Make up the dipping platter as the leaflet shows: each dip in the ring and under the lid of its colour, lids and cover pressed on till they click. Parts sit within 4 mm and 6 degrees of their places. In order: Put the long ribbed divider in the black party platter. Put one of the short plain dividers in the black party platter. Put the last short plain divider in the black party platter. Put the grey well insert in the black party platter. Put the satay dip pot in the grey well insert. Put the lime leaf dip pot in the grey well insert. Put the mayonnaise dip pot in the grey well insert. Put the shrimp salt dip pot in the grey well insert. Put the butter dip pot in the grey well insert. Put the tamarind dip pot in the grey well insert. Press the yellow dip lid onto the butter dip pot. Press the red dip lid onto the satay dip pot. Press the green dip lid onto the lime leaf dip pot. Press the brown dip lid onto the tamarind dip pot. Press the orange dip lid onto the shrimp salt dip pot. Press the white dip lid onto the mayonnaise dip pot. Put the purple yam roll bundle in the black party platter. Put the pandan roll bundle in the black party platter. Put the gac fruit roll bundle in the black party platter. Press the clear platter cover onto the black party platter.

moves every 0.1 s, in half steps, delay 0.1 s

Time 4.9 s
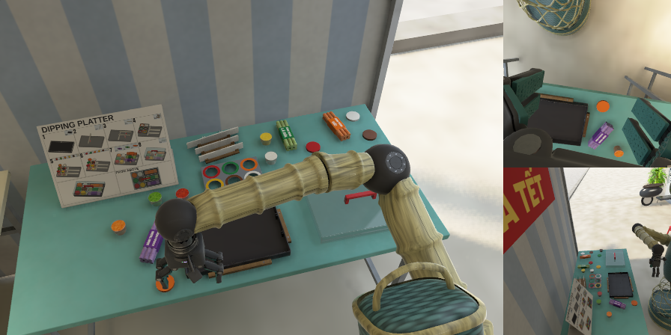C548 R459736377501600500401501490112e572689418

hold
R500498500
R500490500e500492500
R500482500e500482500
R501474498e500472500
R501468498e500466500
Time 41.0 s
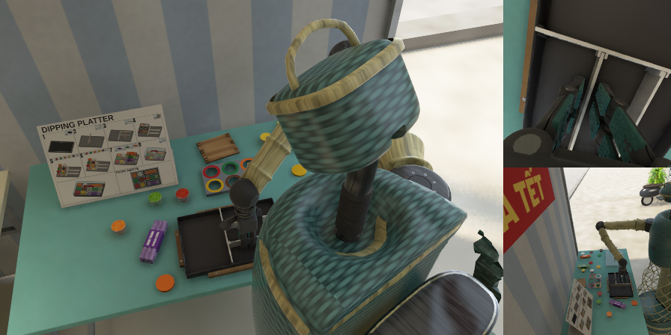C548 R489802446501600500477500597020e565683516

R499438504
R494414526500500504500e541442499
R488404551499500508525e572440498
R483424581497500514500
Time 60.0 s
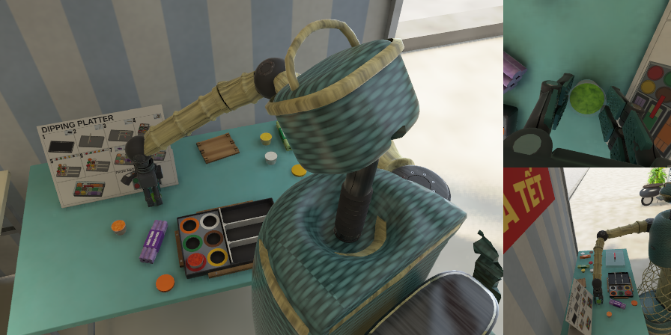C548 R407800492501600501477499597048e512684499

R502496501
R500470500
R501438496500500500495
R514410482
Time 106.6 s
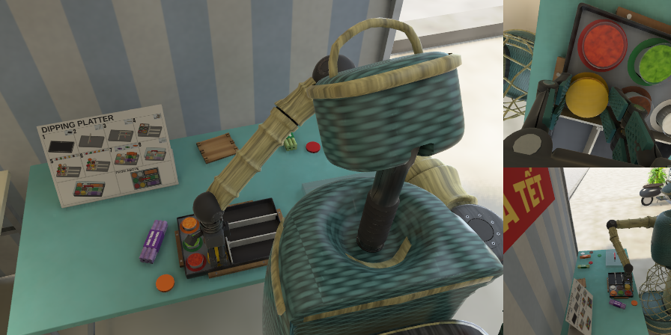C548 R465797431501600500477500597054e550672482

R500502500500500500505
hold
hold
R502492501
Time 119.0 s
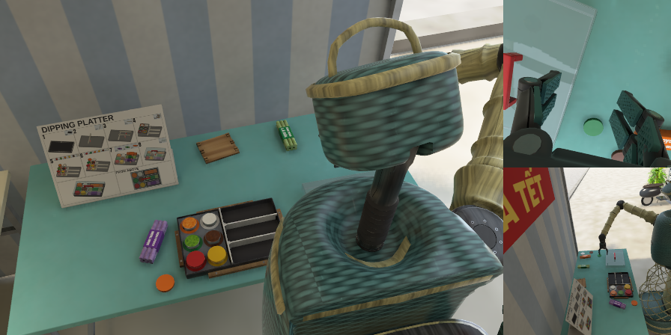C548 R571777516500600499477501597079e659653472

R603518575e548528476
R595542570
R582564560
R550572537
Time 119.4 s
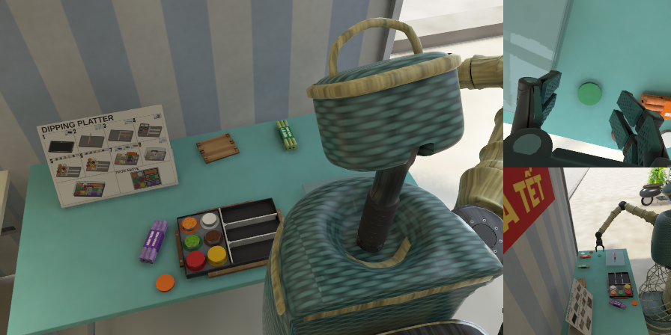C548 R595786534500600498477502597079e669662468

R519564516503500499500
R501538503
hold
hold
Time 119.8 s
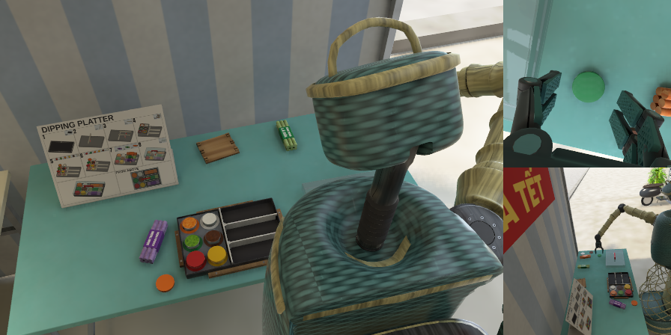C548 R598795536501600499477501597079e668666469

hold
hold
hold
R496498499
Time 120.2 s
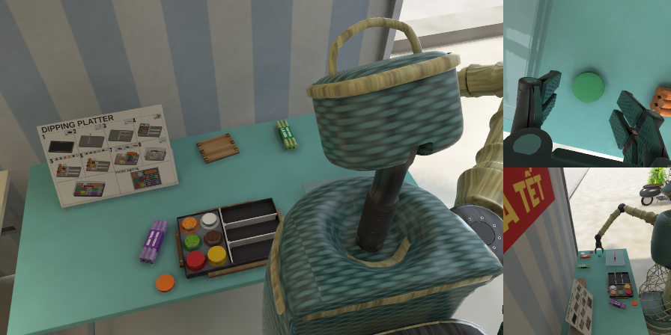C548 R598795536501600499477501597079e668666469

hold
hold
hold
R500522500
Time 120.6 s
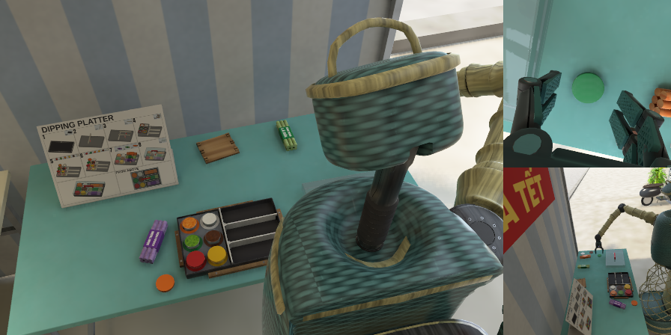C548 R597795536501600499477501597079e668666469

R501542503
R501550503
R499540502
R500524500
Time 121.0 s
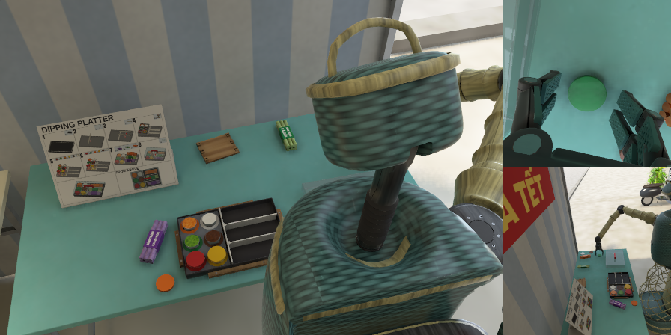C548 R598803536501600499477501597079e666670471

R499512497502500501460
R498502499502500501460
R498500499500500500460
R500498500500500500460
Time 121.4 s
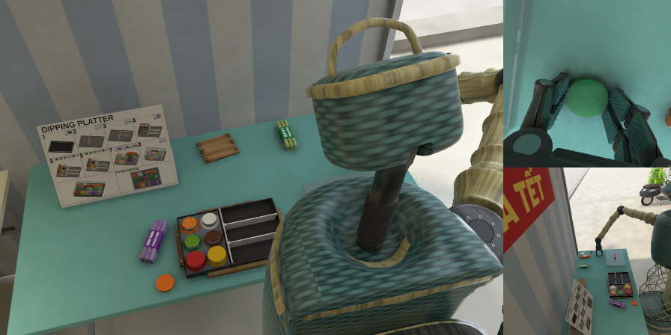C548 R598806536501600500477500597054e665672472

R501494498500500500490
R499468497500500500490
R496436499500500500490
R484404492
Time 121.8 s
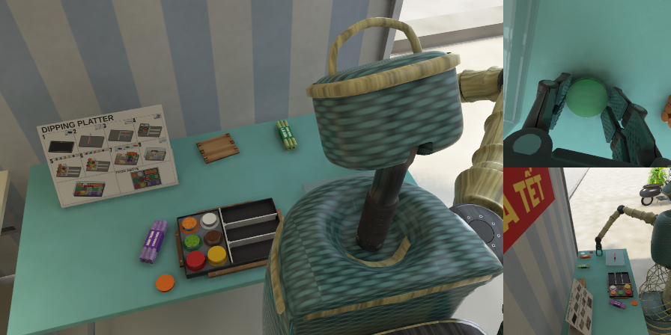C548 R598801536500600500477500597054e666670471

R466390478
R437400462
R413426448
R397458440
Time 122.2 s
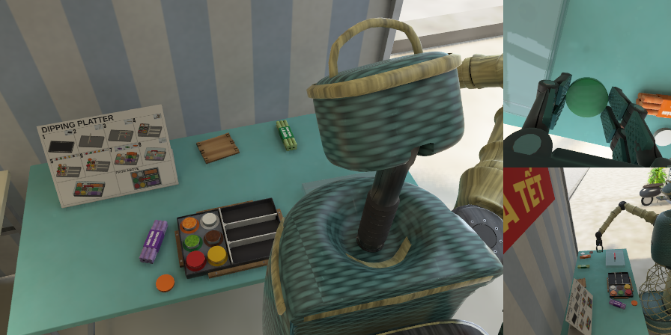C548 R585779529500600500477500597054e667656468

R390478435e448480527
R389492432e440488532
R387498432e430490535
R387500432e424490534
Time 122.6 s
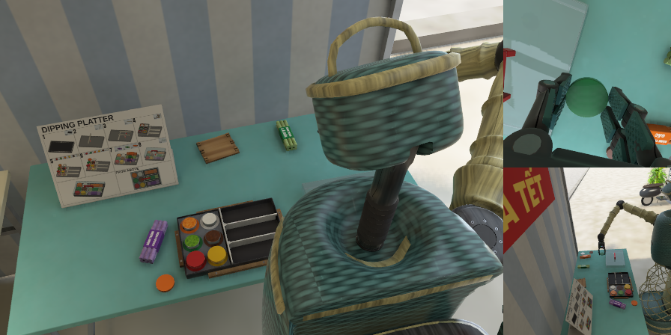C548 R562776515501600500477500597054e653652475

R385500431e418492534
R385500431e411494534
R389500432e410498531
R388500434
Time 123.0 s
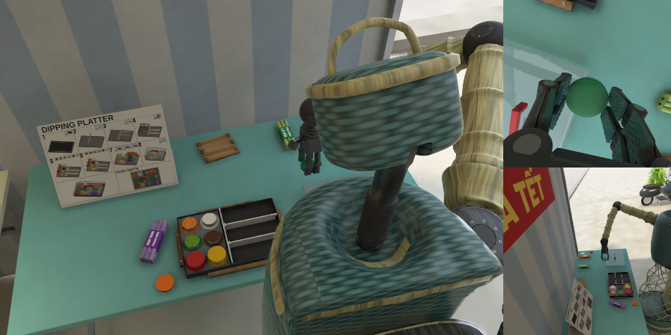C548 R540776501501600500477500597054e639651480

R389500432
R387500432
R389500432
R390500435
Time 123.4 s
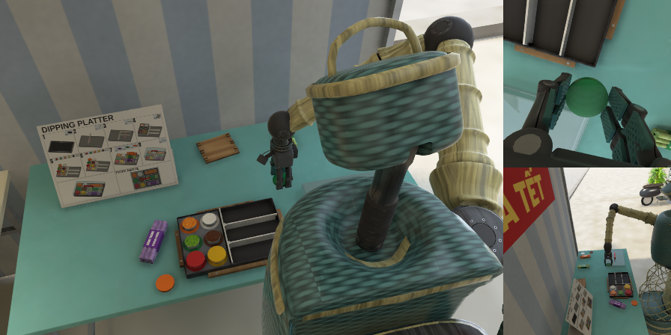C548 R512776485501600500477500597054e611650487

R390500435
R387498432
R391500433
R389500432
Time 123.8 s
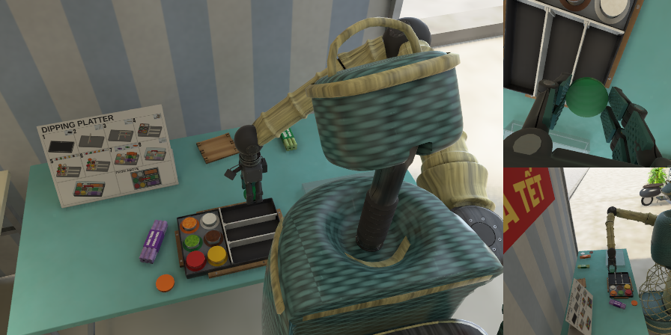C548 R491776472501600500477500597054e592651488

R391500433e390520489
R387500432
R389506432
R393516434
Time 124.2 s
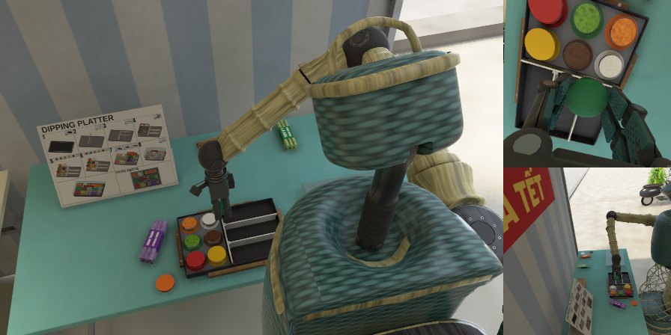C548 R463777456501600500477500597054e561655484

R400526439
R429540457
R463548479
R488532493
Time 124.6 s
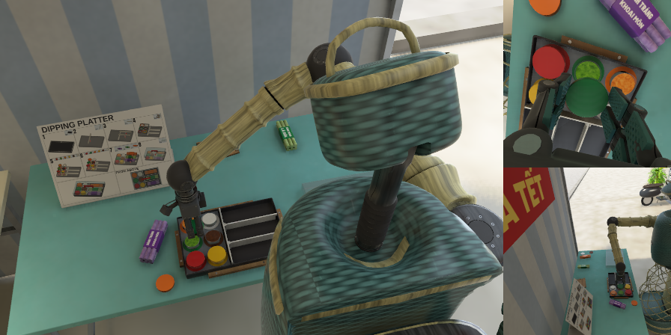C548 R447785446501600500477500597054e544664479

R500510500
hold
hold
hold
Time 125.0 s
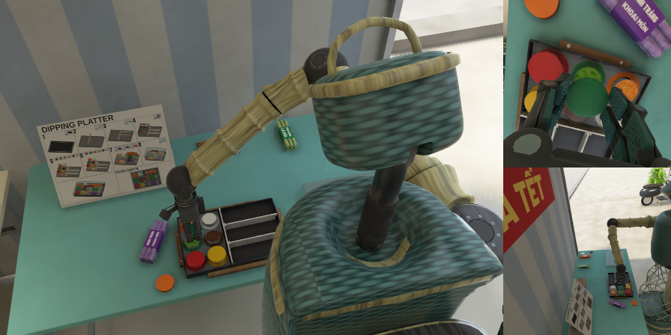C548 R447786446500600500477500597054e543664479

hold
R501500503
hold
R504500501
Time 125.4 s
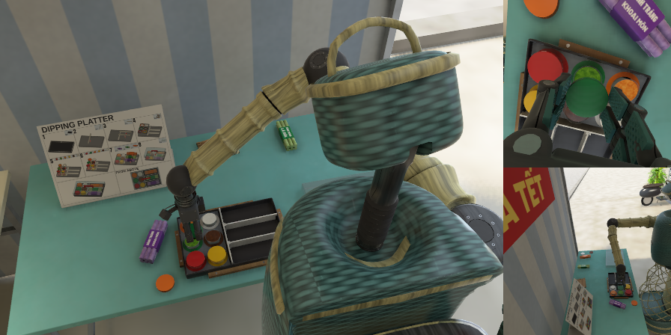C548 R447786446500600500477500597054e543664479

R502500501
hold
hold
R491520494
R484538492
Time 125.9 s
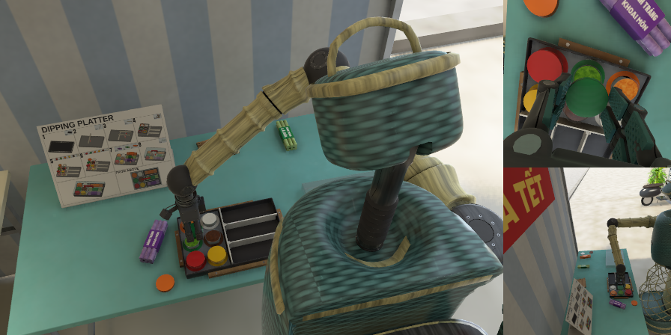C548 R447786446500600500477500597054e544664479

R484540492
R491532496
R497528497
R499526497
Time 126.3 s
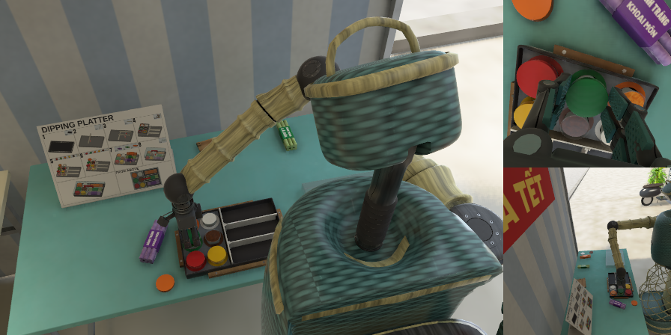C548 R444794445501600500477500597054e539670478

R500524500
R499522502
R500520500
hold
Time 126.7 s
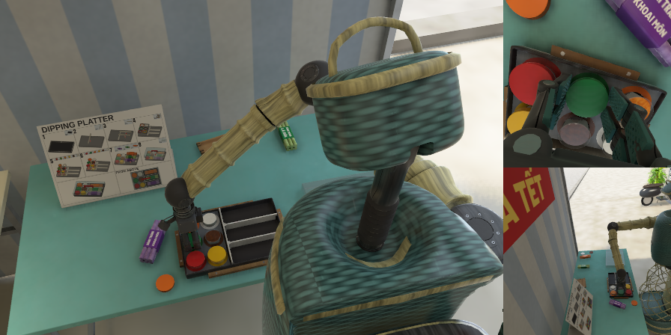C548 R444797445501600501477499597054e538673477

hold
R500512500
R500504500497502501510
R500502500498502499505
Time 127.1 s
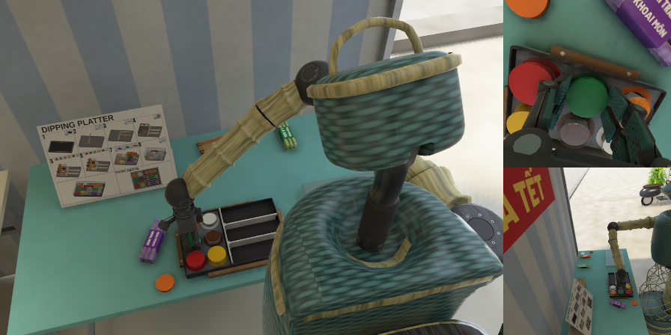C548 R444797445500600501477499597054e538672477

R500500500500500500500
R500498500
R502494501
R505468504
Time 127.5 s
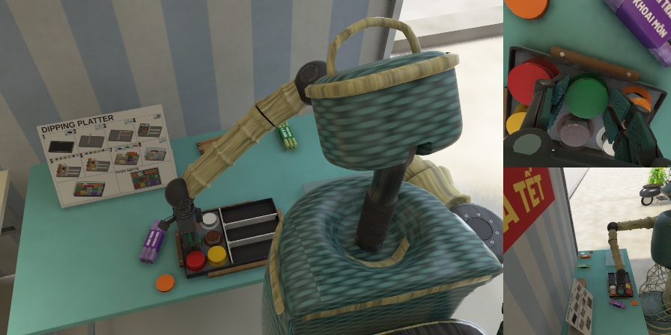C548 R444797445500600501477500597059e539672477

R510438508500500500521
R534420524
R564420545
R588442565
